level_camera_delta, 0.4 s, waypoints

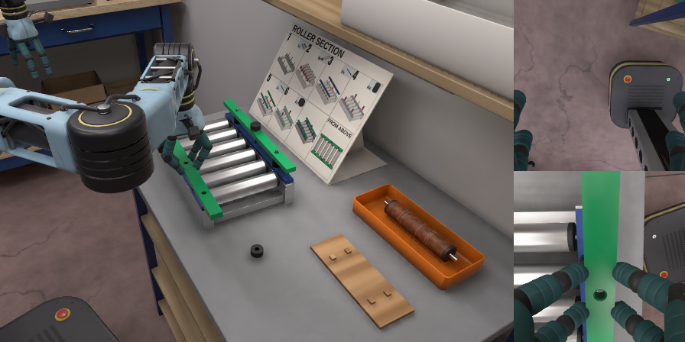R -147 539 766, 1 100 -1, -90 0 -43, 17, tips 19 -16 129, 19 17 130, -19 17 130, -19 -16 130. L -611 489 1149, 0 100 0, 71 0 -71, 112, tips 19 66 131, 19 -66 131, -19 -66 131, -19 66 131. Base. Camera 1482, 0 59 81, 100 0 0

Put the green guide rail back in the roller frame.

R472502589501500500485t500528483i500456467m500457468r500542469 L500500500500500500500 B500500500
